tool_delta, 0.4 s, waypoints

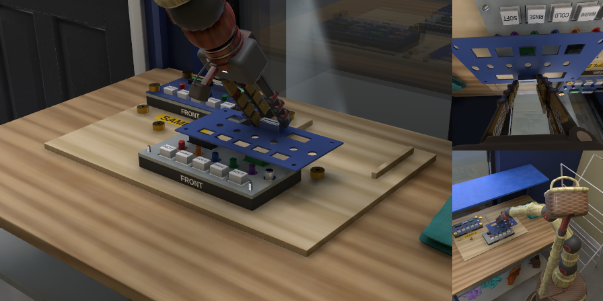R 57 471 1154, 39 81 44, -75 0 66, 43. Base. Camera 589, -1 42 91, 100 3 0

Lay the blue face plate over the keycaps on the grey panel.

R537547495500500500491 B500500500
